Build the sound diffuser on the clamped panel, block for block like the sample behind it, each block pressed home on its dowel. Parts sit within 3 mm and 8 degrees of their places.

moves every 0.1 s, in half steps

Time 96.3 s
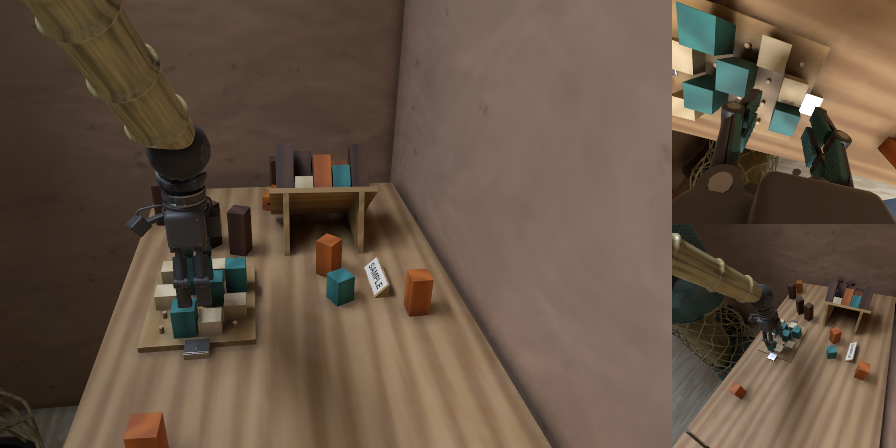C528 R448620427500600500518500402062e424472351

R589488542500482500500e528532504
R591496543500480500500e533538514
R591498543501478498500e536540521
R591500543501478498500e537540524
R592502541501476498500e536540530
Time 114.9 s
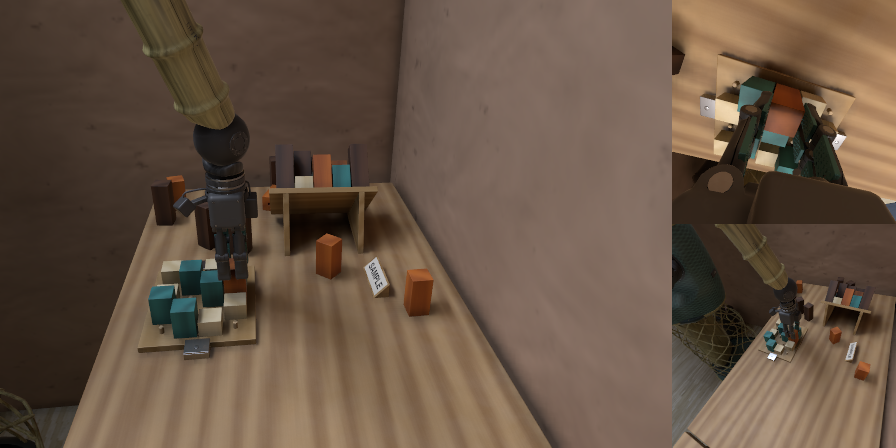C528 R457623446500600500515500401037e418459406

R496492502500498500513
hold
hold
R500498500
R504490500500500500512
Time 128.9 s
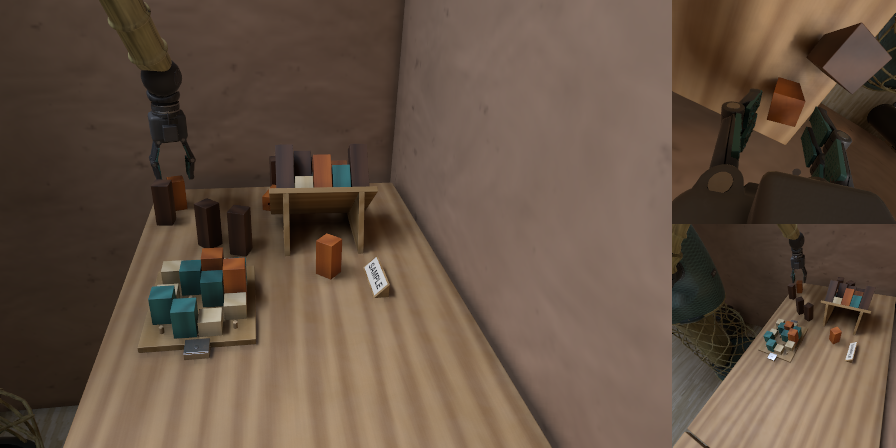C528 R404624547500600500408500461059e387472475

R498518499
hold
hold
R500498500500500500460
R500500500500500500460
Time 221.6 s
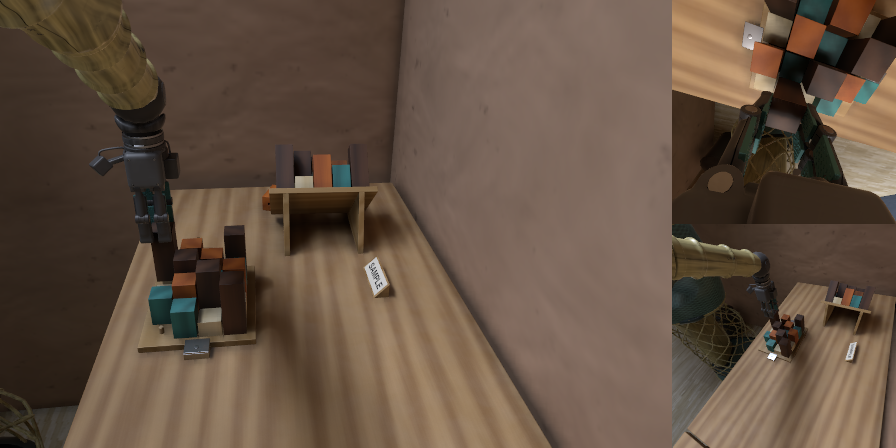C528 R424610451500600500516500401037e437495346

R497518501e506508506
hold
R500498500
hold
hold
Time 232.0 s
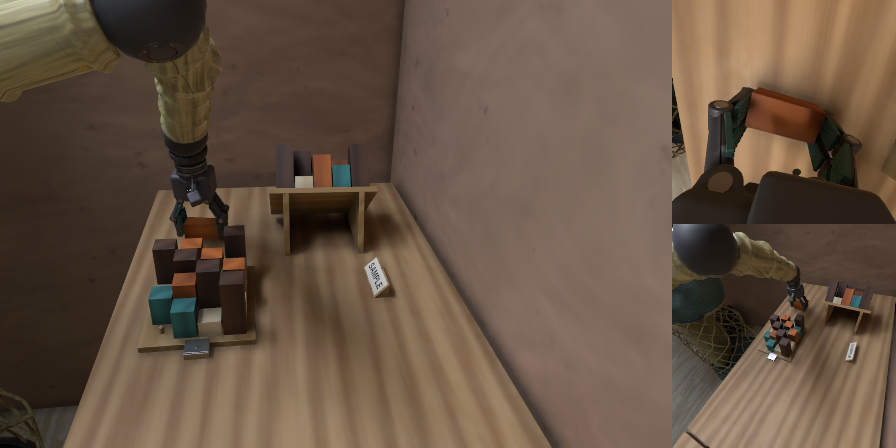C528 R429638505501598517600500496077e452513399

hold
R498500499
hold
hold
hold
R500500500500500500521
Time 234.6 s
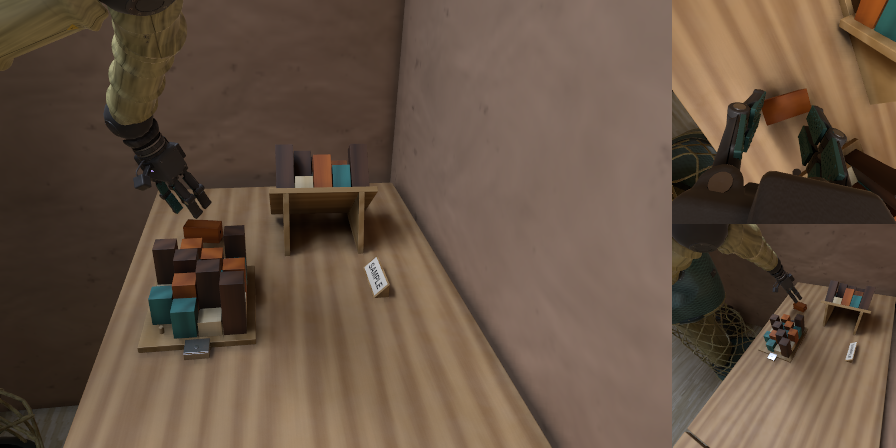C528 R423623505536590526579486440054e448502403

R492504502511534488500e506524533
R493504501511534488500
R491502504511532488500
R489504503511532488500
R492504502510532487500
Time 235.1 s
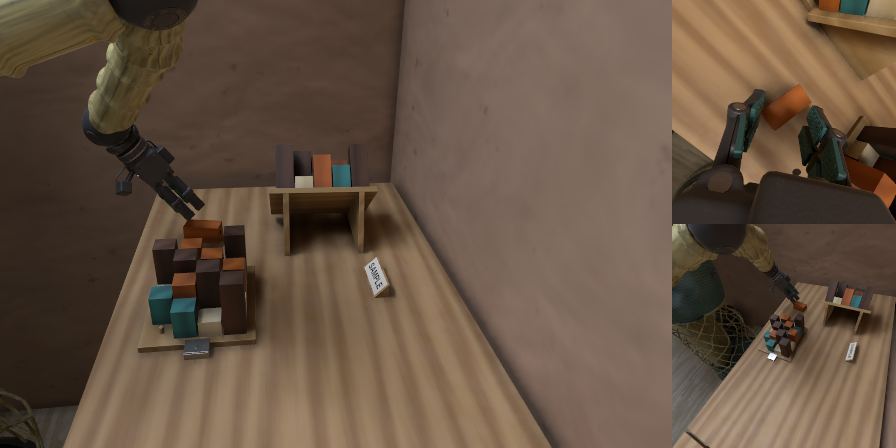C528 R421624506553582522555487418054e448507414

R492506502510532487500
R492504502511534488500
R492504502512534486500e493524553
R490504501510532487500
R490506501510532487500
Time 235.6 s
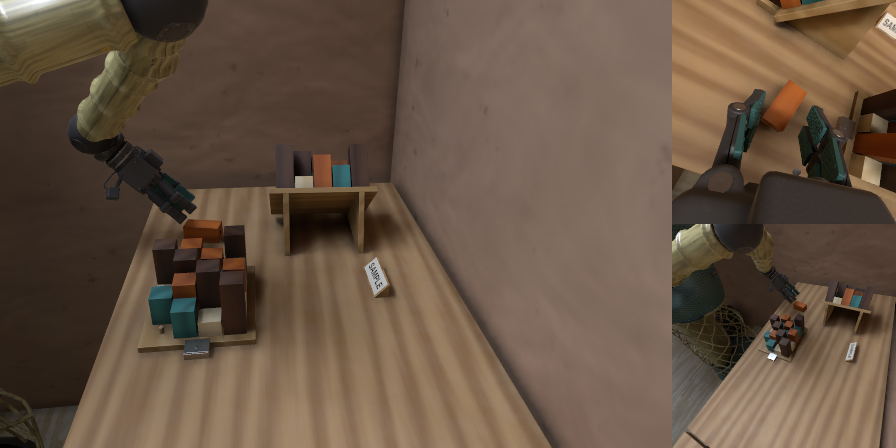C528 R419625506567573512526491404054e446513428

R489504503511534488500e491530552
R486508504511534488500e491536552
R486510504510532487500e487536555
R489516503509524489500
R495524504
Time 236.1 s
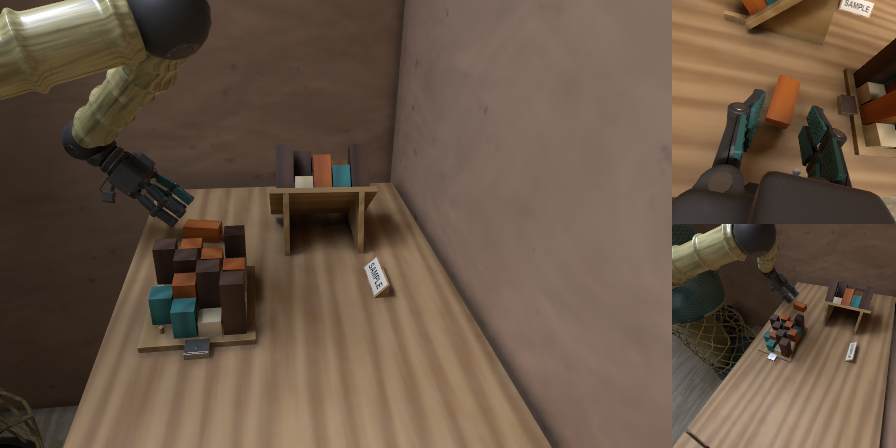C528 R416627507576565499499499400054e444521441

R501522503501504498500
R501512503
hold
hold
hold
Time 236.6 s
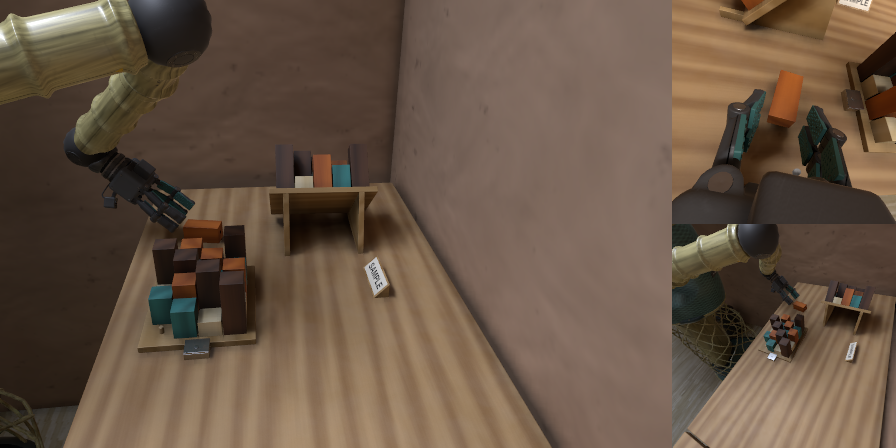C528 R416631508577564497495500400054e443523443

R513510498
R525520500
R532528500
R532528500e510518487
R528522500e510516487
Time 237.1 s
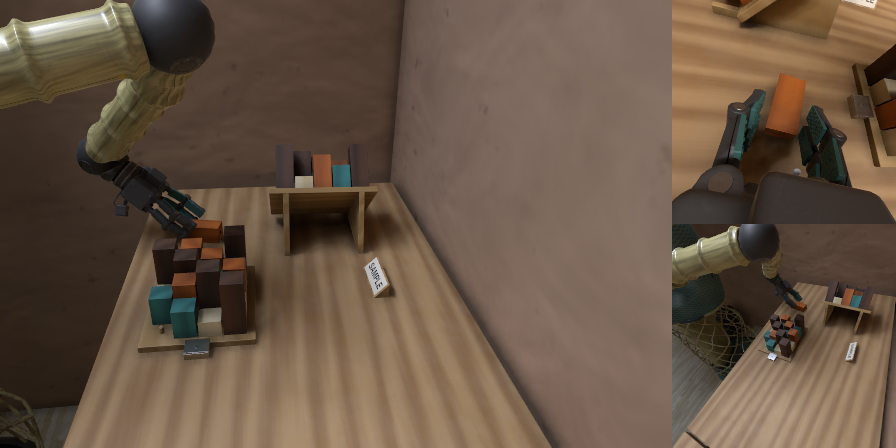C528 R422636508577564496495500400054e445526441

R519514499e509510489
R510506499e503504495
hold
hold
R500500500500500500460
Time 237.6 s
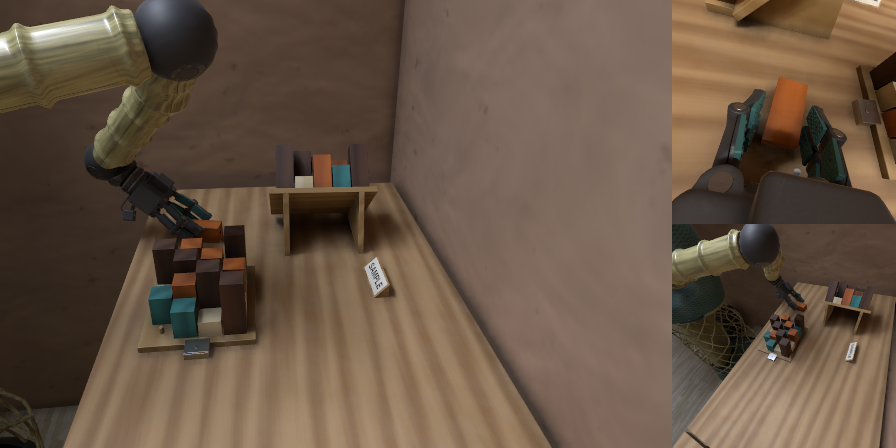C528 R425638508577564497495500400054e446527440

R500500500500500500460
R500500500500500500460
R499500502500500500463
R499494502
R500470500499500502500
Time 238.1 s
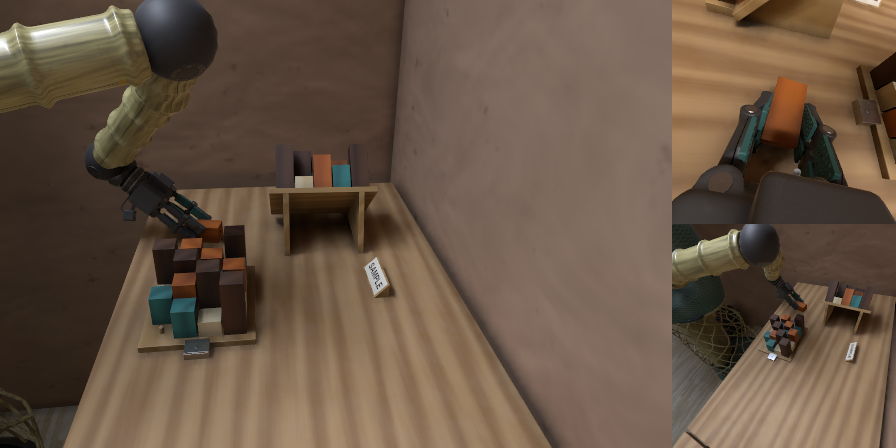C528 R425638508577564497495500400037e445527440

R502442497500498504500
R509418489498496515500e513442429
R516408479497496526500e517438397
R532408468497496530500e519438370
R541416457496494532500e517452358
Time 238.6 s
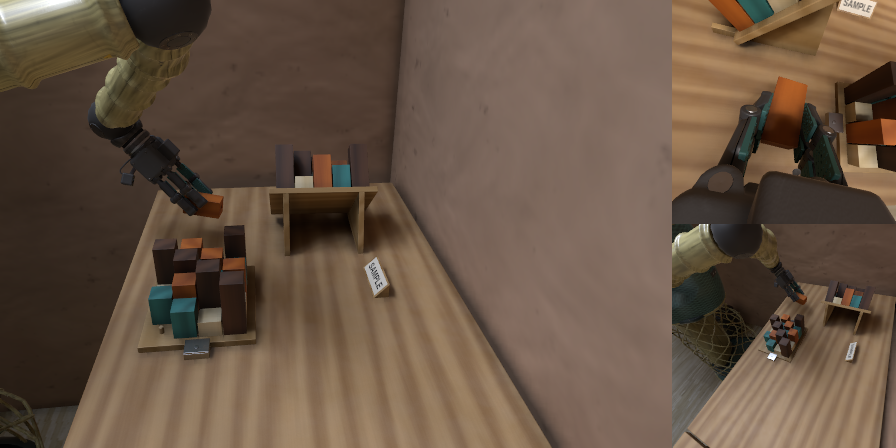C528 R428620505567574497498498400037e448512419

R549428450496494535500e513466348
R555440444495494536500e508480348
R560450440495494536500e503498357
R563460437495494536500e499508368
R561472438495494534500e497518388
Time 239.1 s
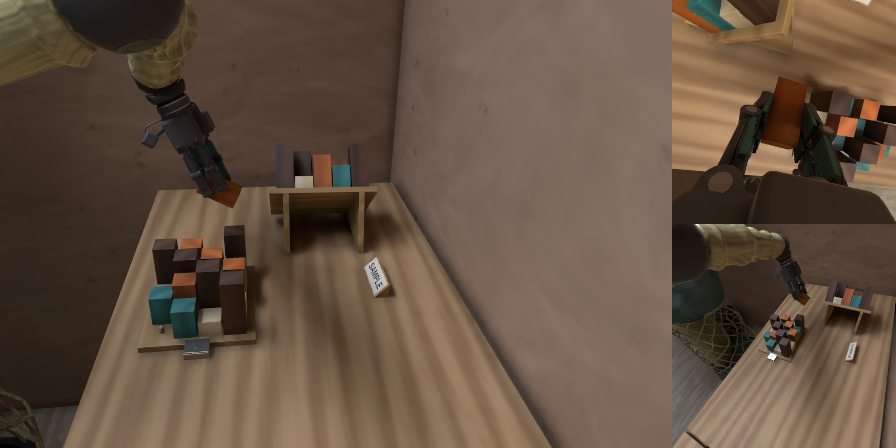C528 R444602488536593497506494400037e450508380

R561478438495494534500e495524400
R561484438495494534500e494528414
R562490436495494536500e493530423
R562496436495494536500e495532440
R561500438495494534500e495532451
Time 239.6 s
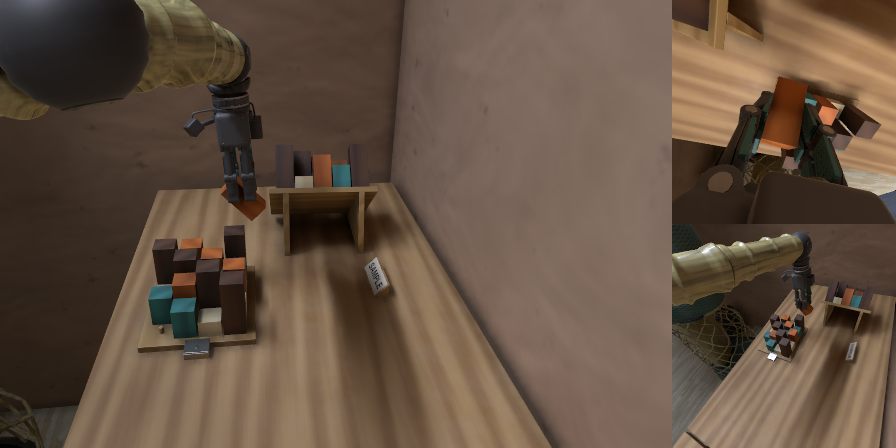C528 R460599471504600494514494401037e449516357

R559508437495494534500e497532464
R560512435495494534500e500532475
R562518436495492534500e503532483
R562526436495492534500e506534494
R562536436494494535500e509536505
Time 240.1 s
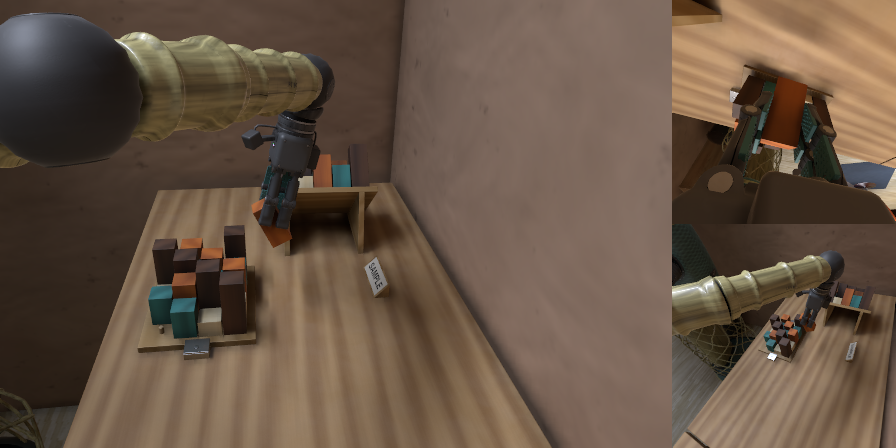C528 R475602455475596490522495403037e449525350

R561546438494494535500e512536516
R555560444495494534500e516544528
R548570449494494531500e516548532
R536582461495494529500e517552542
R524588474495494525500e518554549
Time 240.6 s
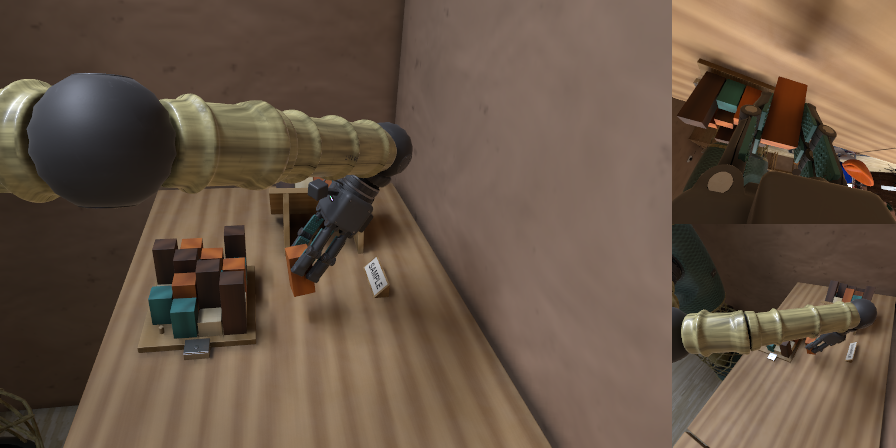C528 R491619439444581483528500404037e453538358

R511574488497496514500e511544534
R502548497
R498524499
R498514499
R499506502
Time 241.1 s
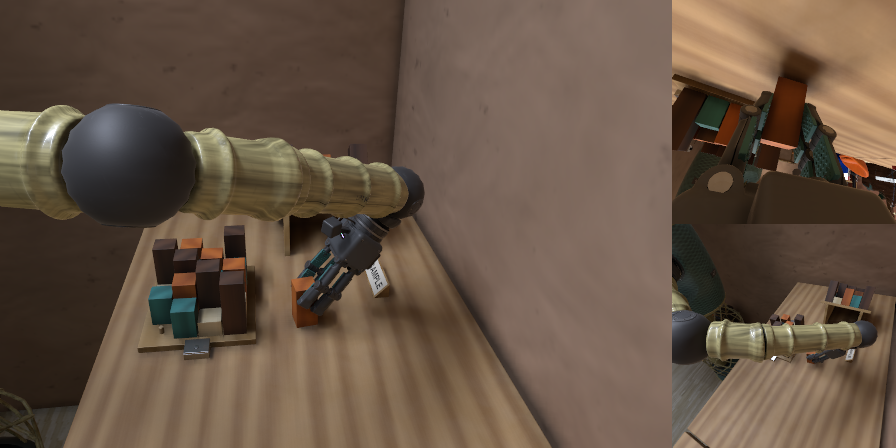C528 R493632437439577481530500405037e455545363

R499502502500500500521
hold
hold
hold
R502496501
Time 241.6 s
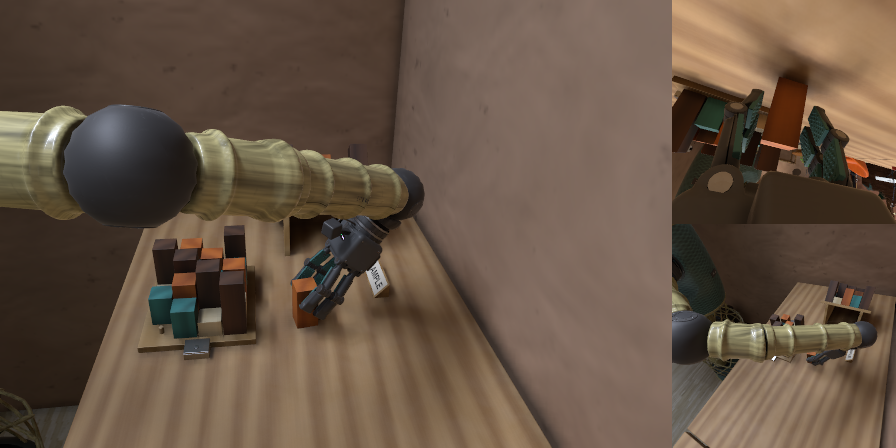C528 R493632437439577481530500405058e455545363

R507486504
R517476507
R526464510
R531456511500500500504
R518454508501500498500e500488504
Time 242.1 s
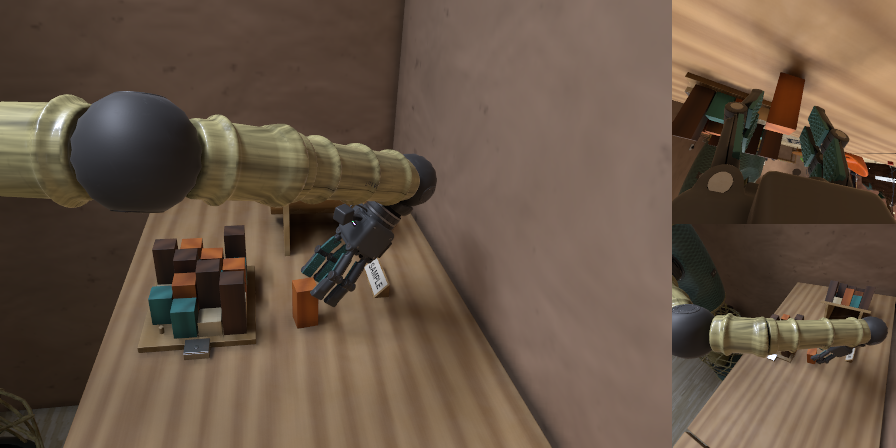C528 R497627438439577481530500405058e455542367

R503460502502500492500
R491470495504500481500
R486480497507500472500
R483486497510500466500
R484490496512500467500
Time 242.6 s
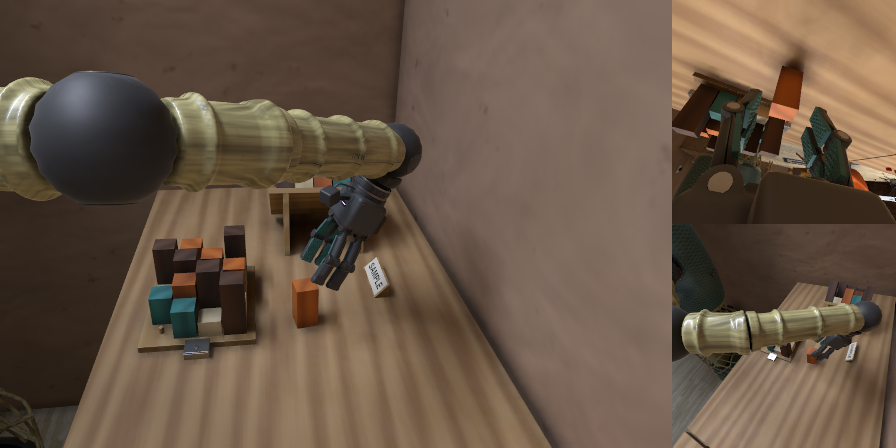C528 R497619438452586484530499405062e452535355

R487490495512500467500
R486492497510500466500e477492436
R485490498510500466500e476496438
R484490496511500469500e475498440
R484490496512500467500
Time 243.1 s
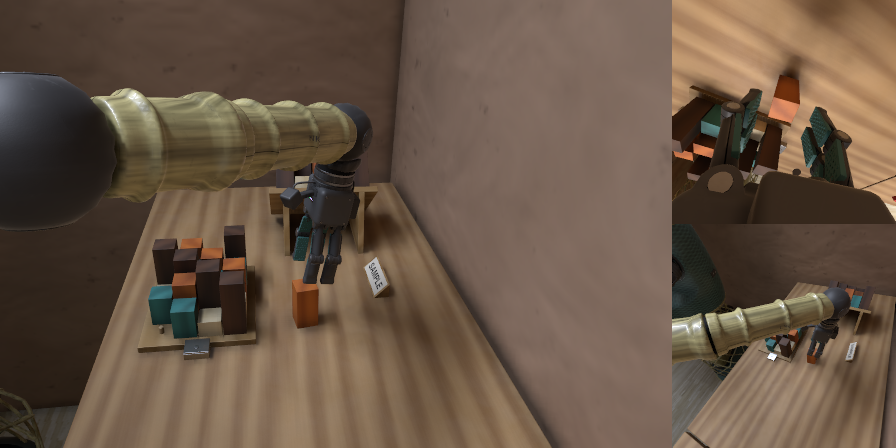C528 R494617437481598493530500405062e446532338

R480492495511500469500
R476498493507500479500
R474504492503500490500
R483504497
hold
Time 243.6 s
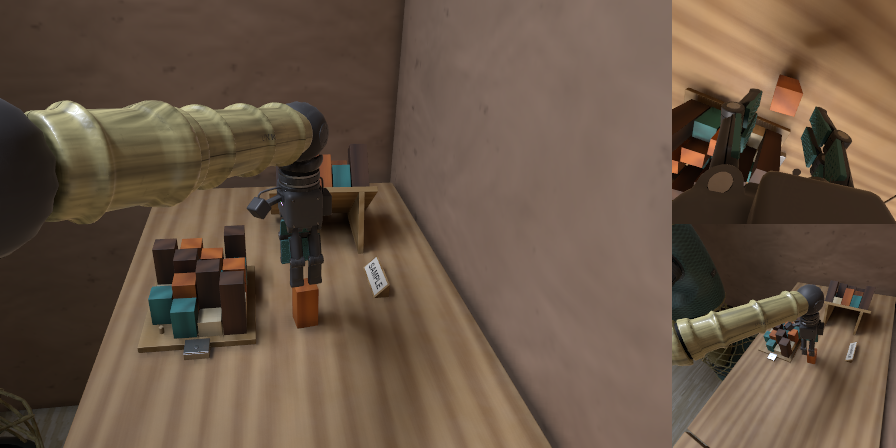C528 R488616435500600500530500405062e441533328

hold
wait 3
R497498501
hold
hold
hold
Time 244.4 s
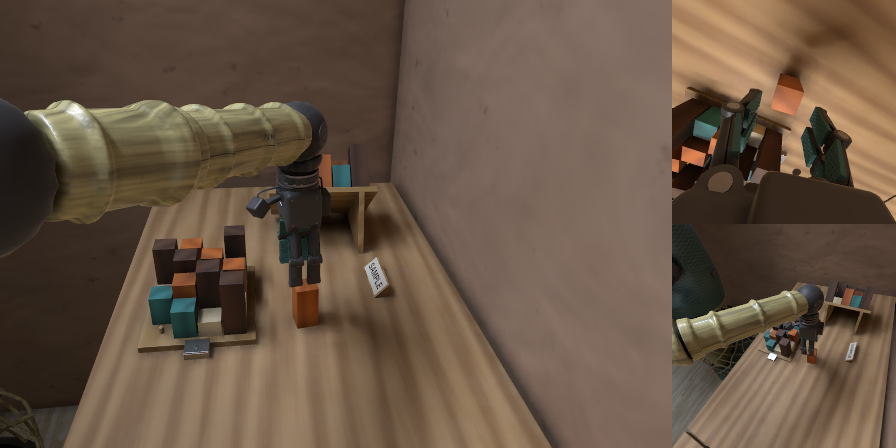C528 R488616435500600500530500405062e441533328

R499516502
R501534503
R501542503
R499538502500500500486e503516502
R497526501
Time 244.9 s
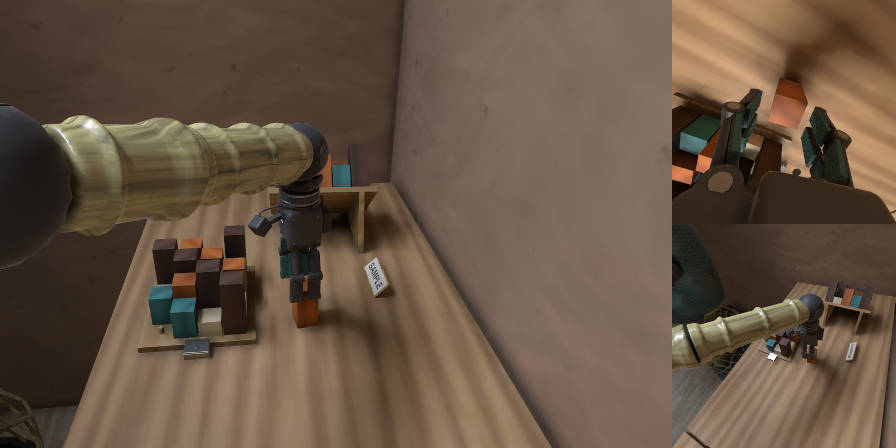C528 R488625436500600500530500405056e442535329

R499514502
R499506502
hold
hold
R498498499500500500460
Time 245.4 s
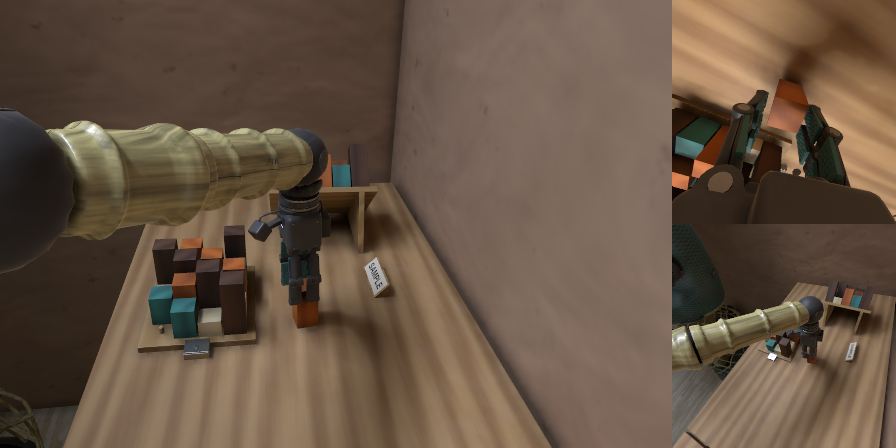C528 R488626436500600500530500405048e442536330

R500498500500500500460
R499498502500500500460
R499500502500500500490
R497494501500500500490
R497472501500500500490
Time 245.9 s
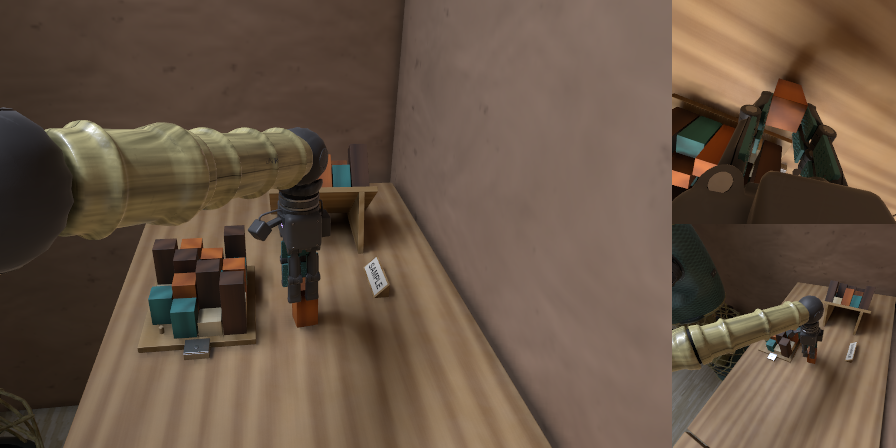C528 R488626436500600500530500405037e442536329

R499444502
R499416502e491480488
R493400501e488480484
R475400495
R453410489498502499500
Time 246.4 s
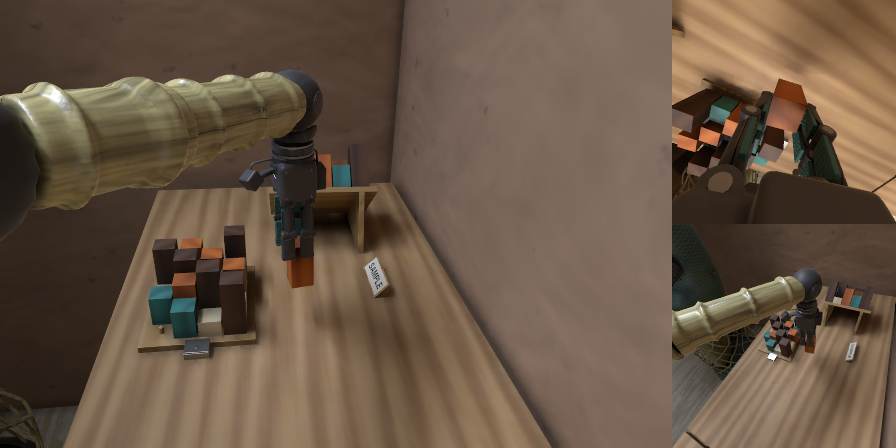C528 R486605435500600500530500405037e439530325

R429430483500504500500
R411450479499506502500
R401470476499508502500e471514454
R397482476499510502500
R394488476499510502500
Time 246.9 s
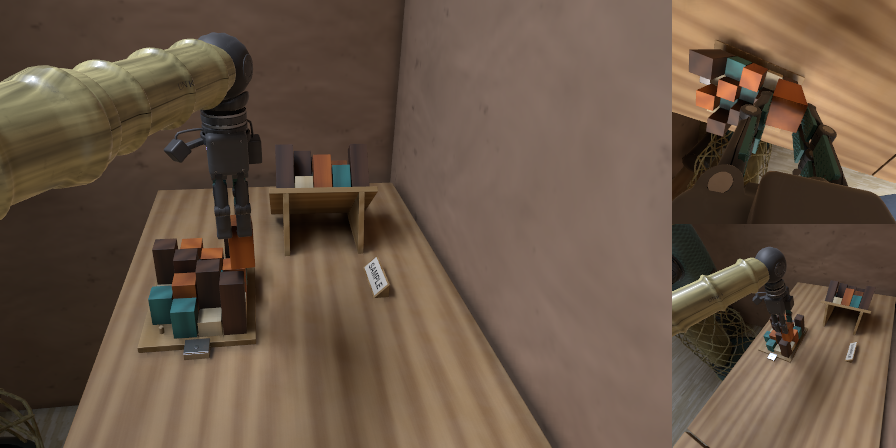C528 R460592429501600500523500403037e431531313

R396488477501508503500
R396492477501508503500
R397500476499508502500
R404520478499508502500
R420538482499506502500
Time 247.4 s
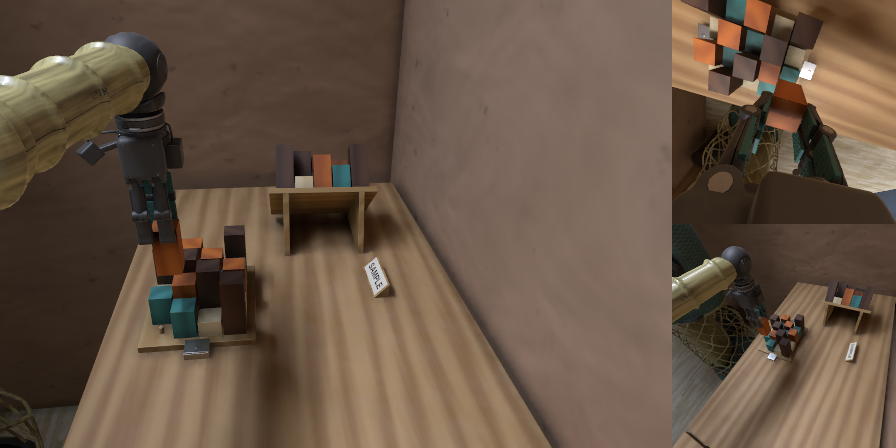C528 R434593422501600500516500401037e423535303

R450548490
R477546496
R491528500
R497508501
hold
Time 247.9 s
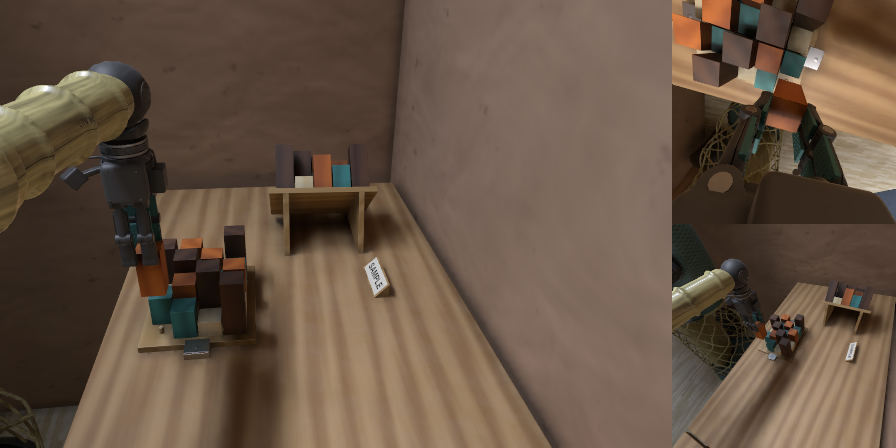C528 R429601421500600500515500401037e422537301

hold
R496508502
R495518504500498500500
R496532502e503512502
R497542501e503518502
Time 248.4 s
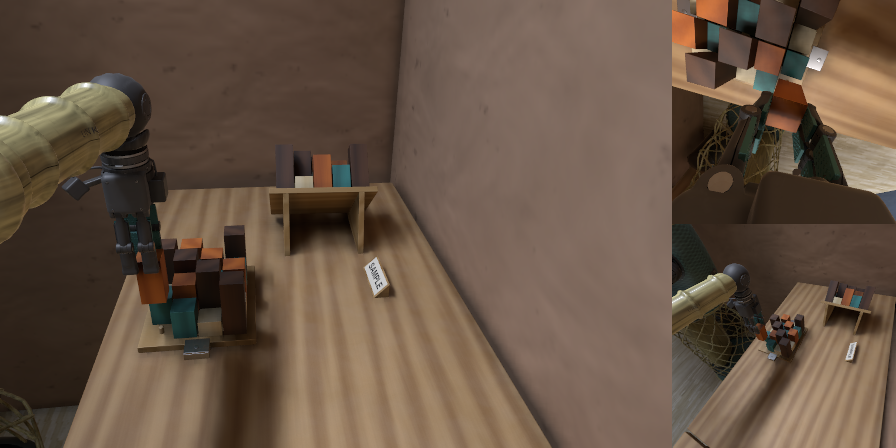C528 R428605422500600500516500401037e423538302

R500548500e503514502
R500548500
R499544502
R499536502
R500520500
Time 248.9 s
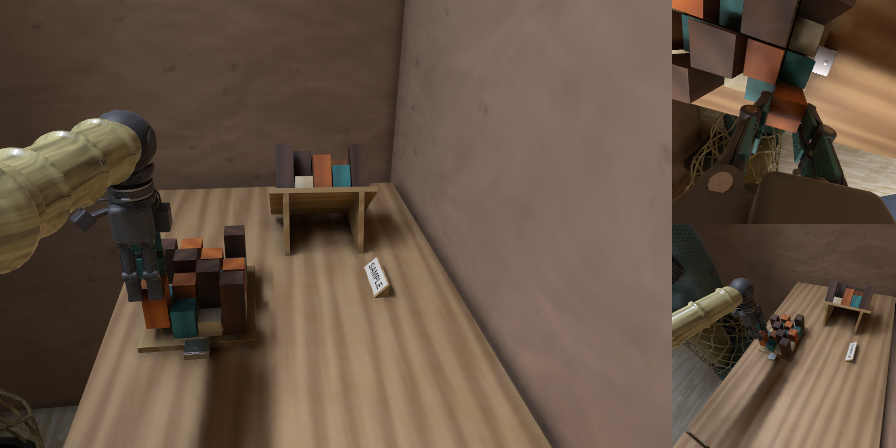C528 R428618422500600500516500401037e424541303

hold
R497498501
hold
hold
hold
R500502500
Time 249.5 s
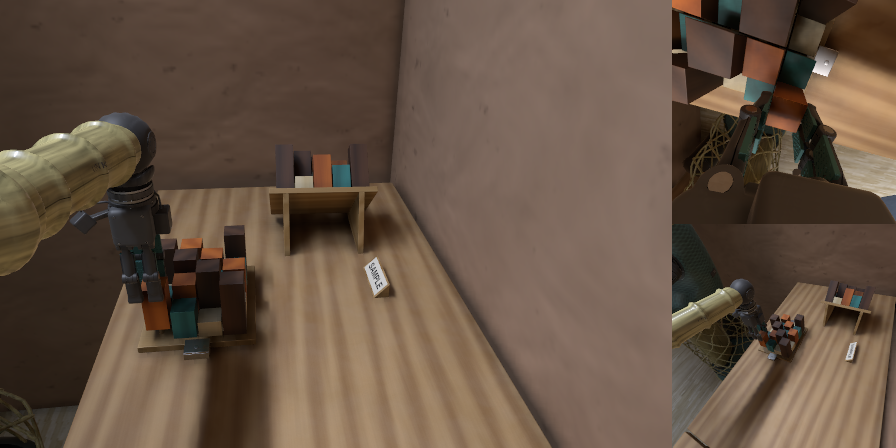C528 R428618422500600500516500401037e424541303

R500508500
R499514502
R499518502
R500518500
R498520499
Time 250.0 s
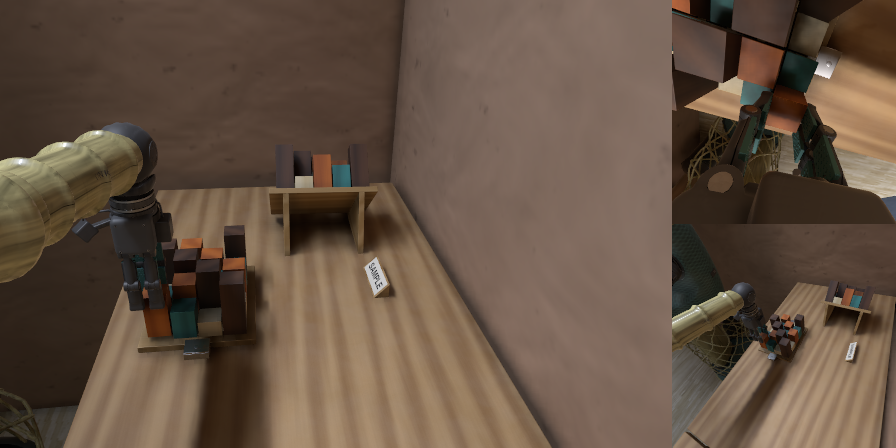C528 R428622422500600500516500401037e425542304

R497518501
R499516502
R497518501
hold
R497506501
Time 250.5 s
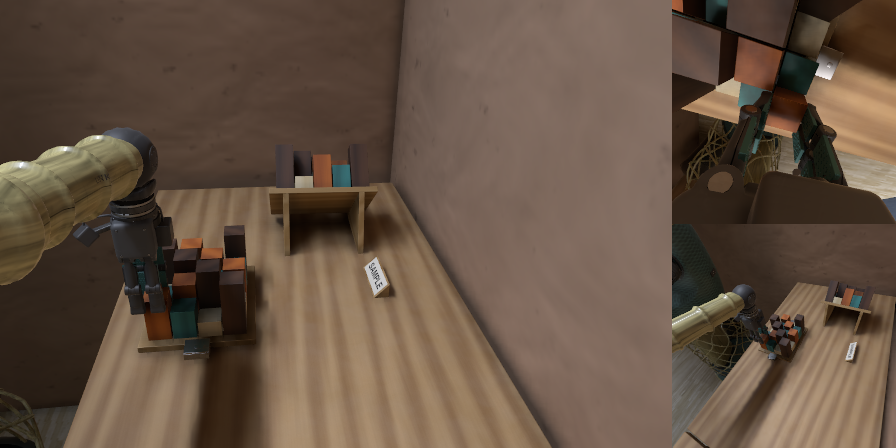C528 R428623422501600500516500401037e425542304

R497494501
R497492501
hold
hold
R497492501499500502513
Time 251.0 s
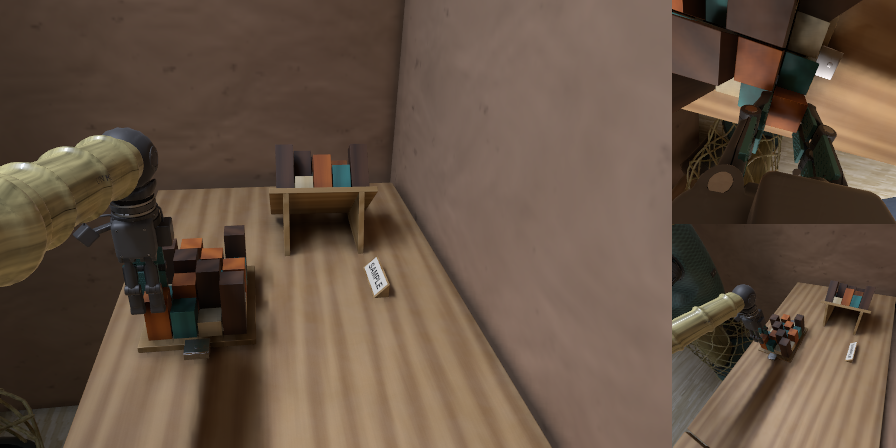C528 R428623422501600500516500401037e425542304

hold
hold
R499498502500500500500
R501486503500500500510
R499458502
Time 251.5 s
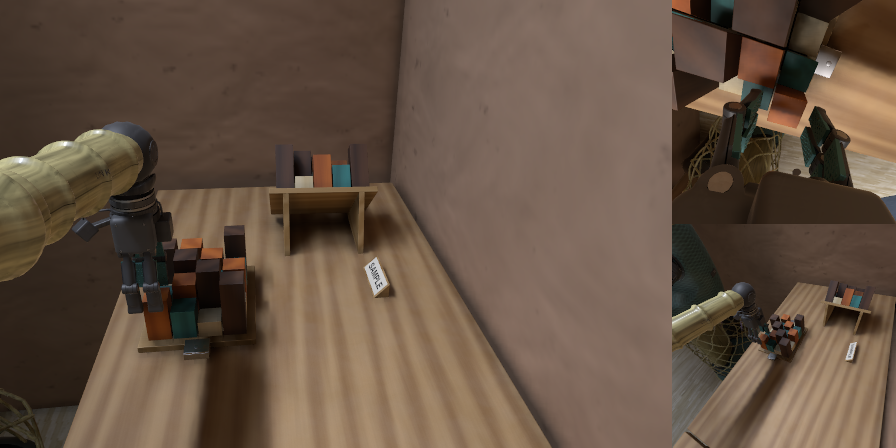C528 R428621422500600500516500401060e425541304

R496430507500500500520
R490410517
R484400532e516466521
R480404546
R475412557
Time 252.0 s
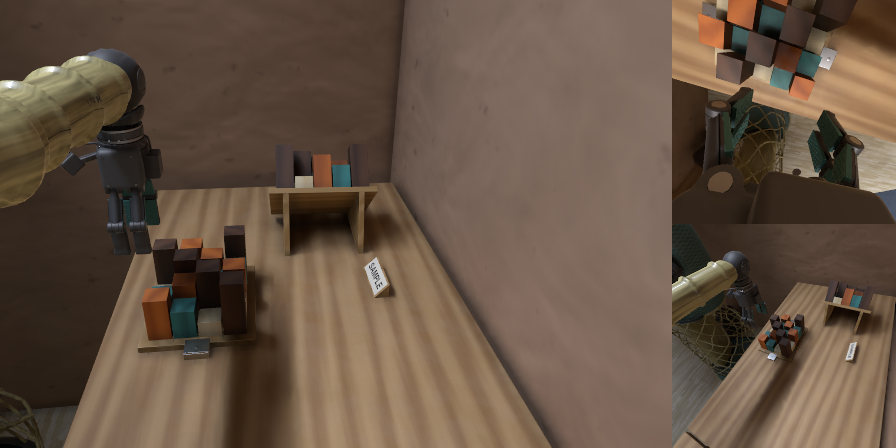C528 R425596429501600500516500401080e427534308

R472418565
R474432559
R479448545
R487468527
R496486511502500501500
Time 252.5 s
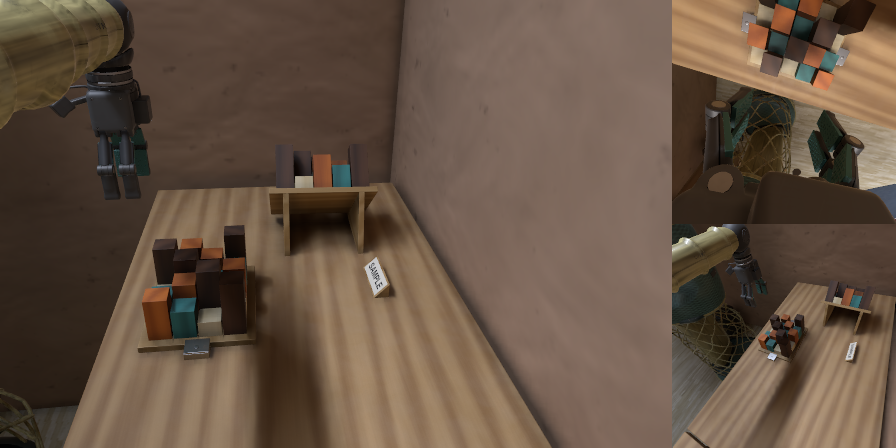C528 R420582441501600500516500401080e434519321

hold
hold
hold
hold
hold
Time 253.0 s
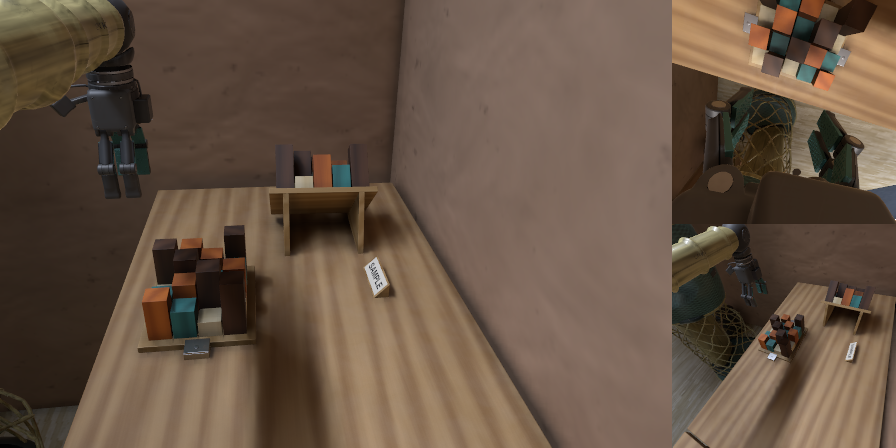C528 R420582441500600500516500401080e434519321

hold
hold
hold
hold
hold
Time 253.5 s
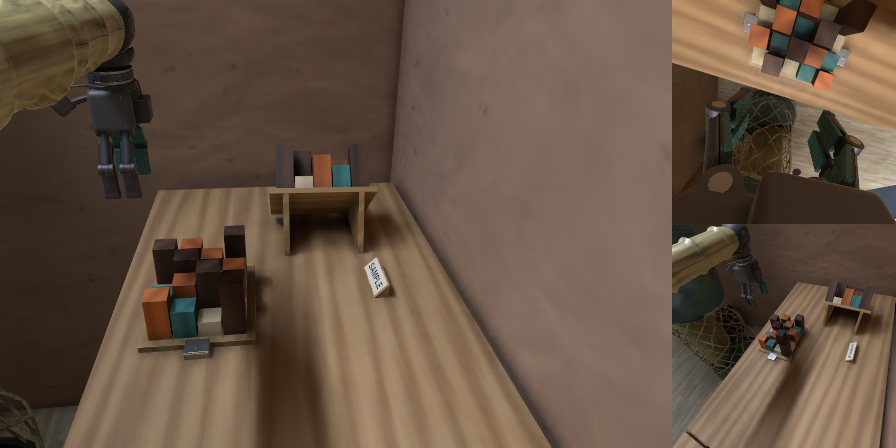C528 R420582441500600500516500401080e434519321

done
